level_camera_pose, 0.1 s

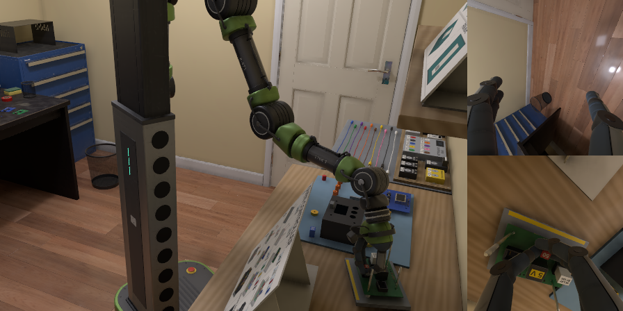R 365 716 904, -9 99 6, -41 -9 91, 0, tips 0 -11 145, 12 -6 140, -12 11 145. L -417 744 2118, 18 74 65, -26 67 -69, 126, tips 0 75 145, 12 -74 147, -12 -74 147. Base. Camera 1620, 1 41 91, 100 -3 0
R591679476491599506459491591000t500500500i500500500m500500500 L396686780518574565474567431126t500500500i500500500m500500500 B500500500

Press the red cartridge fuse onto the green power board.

R591681476491599507459490591000t500522489i500493494m500468481 L396686779518574565474567431126
